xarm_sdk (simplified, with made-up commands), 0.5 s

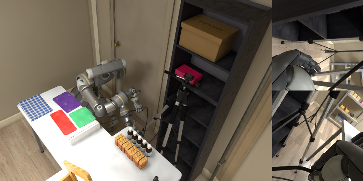R 710 69 854, -1 9 -100, 99 -11 -2, 2, tips 12 30 106, 15 46 106, 3 42 105, -10 38 103, -23 40 92. L 735 88 493, 81 -49 32, -58 -59 56, 40, tips 13 -13 104, 18 -65 105, 3 -67 105, -10 -67 102, -23 -70 92. Camera 1652 -918 2293, -53 53 -66, 67 74 4
right.set_servo_cartesian([709.7, 69.1, 854.1, -179.1, -5.3, 83.8])
right.set_gripper_position(20)
right.move_thumb(12.1, 29.6, 105.8)
right.move_index(15.5, 45.8, 106.3)
right.move_middle(3.5, 42.4, 105.2)
right.move_ring(-10.4, 38.4, 102.6)
right.move_little(-23.3, 39.6, 92.0)
left.set_servo_cartesian([734.6, 87.8, 493.2, 60.0, -49.9, 82.9])
left.set_gripper_position(421)
left.move_thumb(12.8, -13.3, 104.2)
left.move_index(17.5, -65.0, 105.1)
left.move_middle(3.0, -66.6, 105.3)
left.move_ring(-10.3, -67.0, 102.3)
left.move_little(-23.1, -69.7, 92.0)

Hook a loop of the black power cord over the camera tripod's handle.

right.set_servo_cartesian([709.6, 69.1, 854.6, -179.0, -5.4, 83.8])
right.set_gripper_position(0)
right.move_thumb(15.0, 54.1, 96.4)
right.move_index(16.3, 30.4, 100.8)
right.move_middle(3.9, 36.5, 102.2)
right.move_ring(-10.4, 38.3, 102.6)
right.move_little(-23.3, 39.4, 91.9)
left.set_servo_cartesian([782.8, 43.5, 487.9, 60.6, -50.2, 84.3])
left.set_gripper_position(269)
left.move_thumb(12.8, -20.1, 104.2)
left.move_index(17.5, -57.1, 105.1)
left.move_middle(3.0, -56.8, 105.3)
left.move_ring(-10.3, -57.3, 102.4)
left.move_little(-23.0, -61.8, 92.0)
